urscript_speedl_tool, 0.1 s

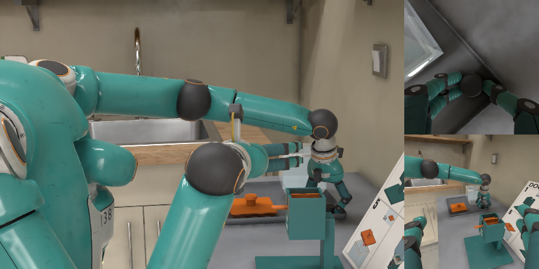R 74 251 937, 27 17 95, 96 -7 -26, 126, tips 0 -75 146, 12 74 147, -12 74 147. L 298 506 1383, 15 94 30, 76 8 -64, 29, tips 0 24 146, 12 -22 147, -12 -21 147. Base. Camera 529, -1 22 97, 100 2 0

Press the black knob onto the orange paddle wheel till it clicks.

speedl(in_tool([0.000, 0.000, 0.000, 0.00, 0.00, 0.00]), a=5) # right
rq_move(0) # right
set_thumb([0.000, 0.000, 0.000]) # right
set_index([0.000, 0.000, 0.000]) # right
set_middle([0.000, 0.000, 0.000]) # right
speedl(in_tool([0.000, 0.000, 0.000, 0.00, 0.00, 0.00]), a=5) # left
rq_move(217) # left
set_thumb([0.000, -0.106, -0.027]) # left
set_index([0.000, 0.081, -0.019]) # left
set_middle([0.000, 0.046, -0.018]) # left
set_base([0.000, 0.000, 0.00])
